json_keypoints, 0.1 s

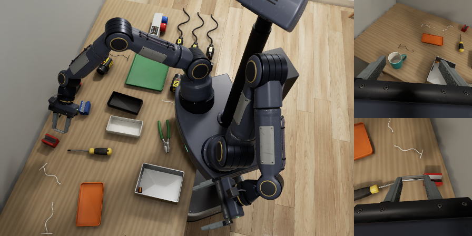R 664 -192 134, 46 51 -73, 79 -60 7, 44. L 248 348 359, 80 -11 -58, -14 -99 -1, 110. Base. Camera 415 501 1290, -18 -44 -88, -95 32 4
{"right": {"points": [609.0, -254.0, 221.0, 638.4, -172.9, 131.7, 689.1, -211.5, 136.1]}, "left": {"points": [151.8, 360.9, 429.5, 239.3, 283.6, 358.7, 257.4, 412.3, 360.0]}, "base": [0.0, 0.0, 0.000]}

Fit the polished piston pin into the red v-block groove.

{"right": {"points": [646.3, -281.3, 210.4, 680.2, -203.6, 121.4, 720.9, -238.8, 122.3]}, "left": {"points": [152.0, 361.1, 429.3, 239.5, 283.8, 358.6, 257.6, 412.5, 359.9]}, "base": [0.1, 0.0, 0.000]}
